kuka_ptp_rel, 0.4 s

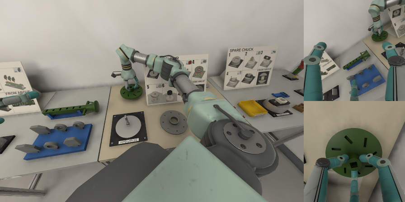R joints 85 34 -79 61 -137 117 -140, 626 -301 65, 0 0 -100, 61 -79 0, 33, tips 0 -25 145, 20 11 145, -22 13 146. L joints 94 58 -58 140 -134 78 -59, 466 124 349, 73 -56 -40, -61 -79 0, 142, tips 0 82 147, 71 -41 147, -71 -41 147. Torso joints 301. Base. Head -40 46. Camera 89 -52 517, 54 -45 -72, -64 -77 0

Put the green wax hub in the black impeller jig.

R: PTP_REL {A1 1.16, A2 4.58, A3 3.88, A4 24.80, A5 -1.57, A6 10.34, A7 20.93}
R: GRIP(17.3)
R: SET_thumb({thumb_x 0.0, thumb_y 5.3, thumb_z -2.1})
R: SET_index({index_x -5.7, index_y -3.6, index_z -3.9})
R: SET_middle({middle_x 4.7, middle_y -4.4, middle_z -4.9})
L: PTP_REL {A1 0.08, A2 -0.07, A3 0.07, A4 -0.17, A5 0.15, A6 0.07, A7 -0.15}
SET_torso({t1 -1.1})
